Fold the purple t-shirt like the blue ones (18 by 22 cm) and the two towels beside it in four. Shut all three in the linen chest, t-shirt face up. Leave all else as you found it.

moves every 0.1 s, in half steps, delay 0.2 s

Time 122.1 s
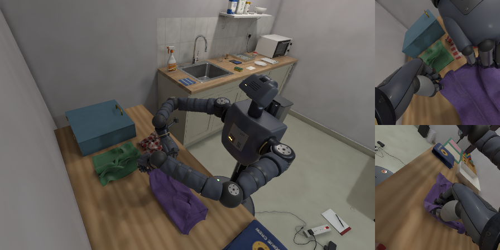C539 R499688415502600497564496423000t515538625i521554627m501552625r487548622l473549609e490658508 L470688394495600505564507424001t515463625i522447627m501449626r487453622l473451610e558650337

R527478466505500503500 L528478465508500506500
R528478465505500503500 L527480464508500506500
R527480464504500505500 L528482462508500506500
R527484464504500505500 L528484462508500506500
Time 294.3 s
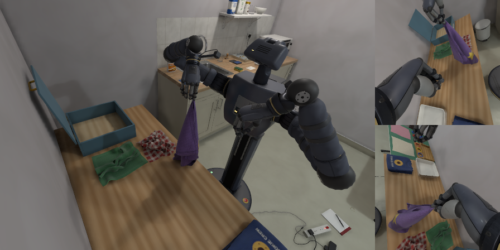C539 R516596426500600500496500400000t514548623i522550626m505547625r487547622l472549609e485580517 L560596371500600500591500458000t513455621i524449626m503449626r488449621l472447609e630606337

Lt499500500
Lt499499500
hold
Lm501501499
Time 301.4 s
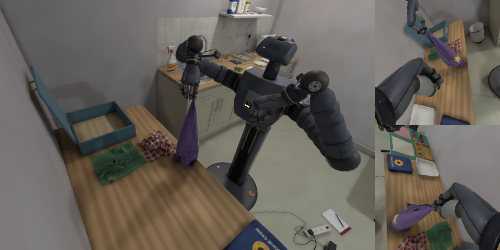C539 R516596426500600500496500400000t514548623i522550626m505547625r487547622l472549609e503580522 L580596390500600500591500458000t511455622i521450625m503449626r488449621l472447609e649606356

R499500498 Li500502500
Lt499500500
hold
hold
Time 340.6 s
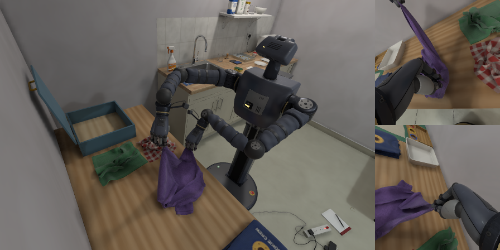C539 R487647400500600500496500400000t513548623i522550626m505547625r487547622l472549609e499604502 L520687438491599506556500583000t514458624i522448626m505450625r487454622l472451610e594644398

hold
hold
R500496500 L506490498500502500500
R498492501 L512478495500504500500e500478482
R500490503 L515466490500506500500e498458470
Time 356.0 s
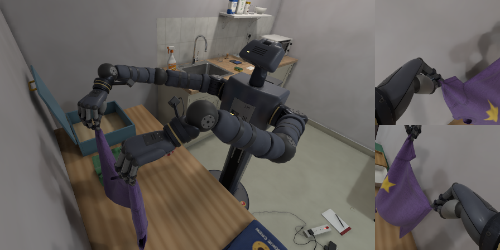C539 R426608376495591459489459410000t513548622i522550626m505547625r487547622l472549609e472599480 L473590317463591482583541538000t512454623i523448626m504448626r487454622l472451610e582592348

R469518477490500501500 L470518478495496510500
R472522480490502501500 L473522478495496510500
R484530488 L484528485498496507500
R493536495498500501500 L495534497
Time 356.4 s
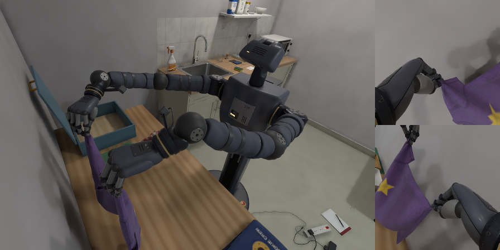C539 R418612370494588452489452413000t513548622i522550626m505547625r487547622l472549609e474603469 L465594310457588478578548539000t512454623i523448626m504448626r487454622l472451610e575594353

R504536505503500500500 L505538503500500497500e516518481
R512536508507500499500 L512536508502502493500
R516538512508500501500 L518536511503502492500
R518536511508500501500 L517536514505504493500
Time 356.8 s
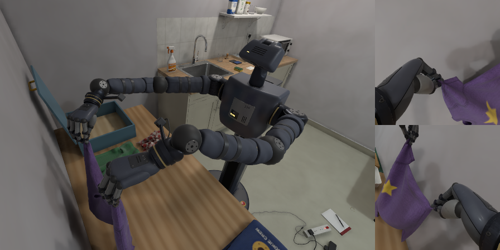C539 R418619370494588453489453413000t513548622i522550626m505547625r487547622l472549609e473606470 L465601310458588478579547540000t512454623i523448626m504448626r487454622l472451610e577598351

R517534514510500499500e494504526 L519534516503504492500
R520534514511500498500e494502524 L522534516505506490500
R523528517511500498500e494502524 L523530517505506488500
R526526517511500498500e495502525 L526526517504506489500
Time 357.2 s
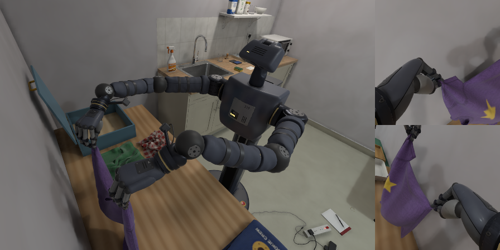C539 R422629374494592461489460409000t513548622i522550626m505547625r487547622l472549609e471609477 L470611314464592483583540538000t512454623i523448626m504448626r487454622l472451610e582603346

R527526519511500498500e495500525 L527526522505508490500
R527524519510500496500e497496527 L528524520505508490500
R527524519511500498500 L527522522505506490500t509462475
R525524520510500499500 L527526522504506489500
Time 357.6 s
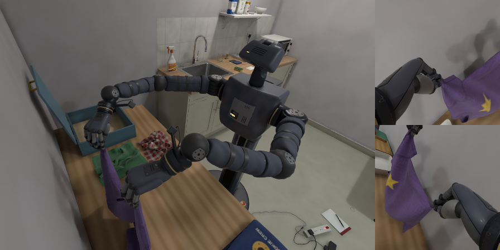C539 R428635378496595469488468406000t513548622i522550626m505547625r487547622l472549609e470609483 L476616319470595487588532535000t512454623i523448626m504448626r487454622l472451610e586606342

R527524519510498499500 L527524522504506489500
R527524519511500498500 L527522522505506490500
R527524519511500498500 L528524520505506490500
R527522519509500498500 L527526519503504492500
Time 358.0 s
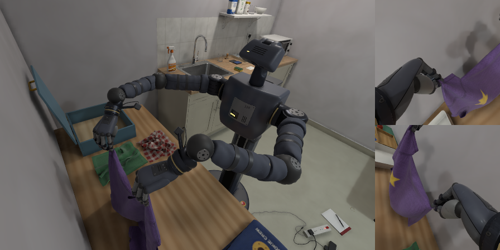C539 R434640382497597477488476404000t513548622i522550626m505547625r487547622l472549609e470609488 L482622324477597491592524532000t512454623i523448626m504448626r487454622l472451610e591608340

R527524519507500499500 L525524520503502492500
R524526519507500499500 L527526522503502492500
R524526519509500498500 L527526522502502493500
R524526519509500498500 L527526519502500493500
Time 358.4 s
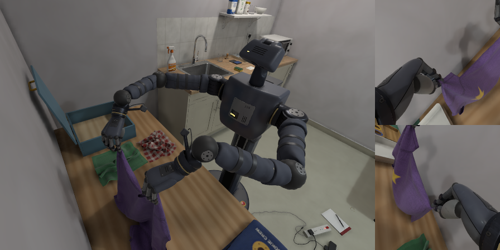C539 R439645386497598482488482402000t513548622i522550626m505547625r487547622l472549609e470609492 L487627328483598494593518531000t512454623i523448626m504448626r487454622l472451610e594610338

R527526519507498499500 L525526520503500492500
R527526519507500499500 L527526522503500492500e518506493
R524524519507500499500 L527524522502500493500e522504492
R526524517507500499500 L527524522502500493500
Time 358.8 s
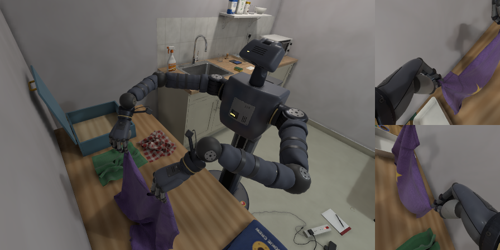C539 R445652391499599488488488401000t513548622i522550626m505548625r487547622l472549609e470610497 L494634333489599496594512530000t512454623i523448626m504448626r487454622l472451610e599614336

R524522516507500499500 L524524519502500493500
R520518514506500500500 L520520514503500495500
R515514511504500499500e499496508 L515514511502500496500
R509510508e500496506 L511510509502500496500
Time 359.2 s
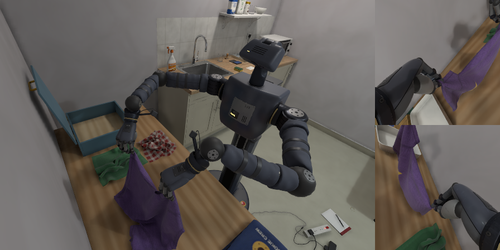C539 R450656395499600493488493401000t513548622i522550626m505548625r487547622l472549609e470611499 L499639337493600497595508531000t512454623i523448626m504448626r487454622l472451610e602615335

R504504505e498498504
L501500502
hold
hold
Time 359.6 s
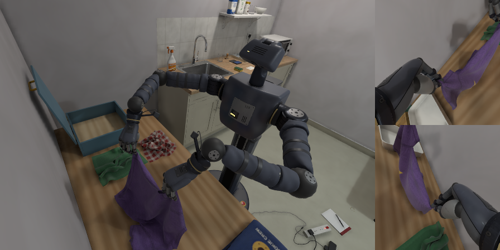C539 R452658396499600494488494401000t513548622i522550626m505548625r487547622l472549609e470610501 L501641338495600498595505531000t512454623i523448626m504448626r487454622l472451610e603616334

hold
hold
hold
hold
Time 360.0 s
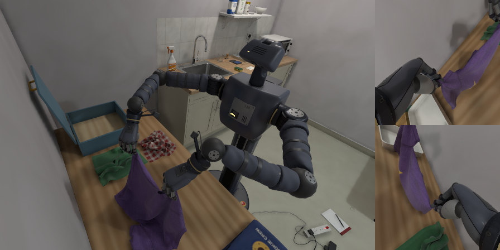C539 R452658396499600494488494401000t513548622i522550626m505548625r487547622l472549609e470610501 L501641338495600498595505531000t512454623i523448626m504448626r487454622l472451610e603616334

hold
hold
R507504505 L508504506
R513508509503500500500 L515508511
R520512514 L523512517
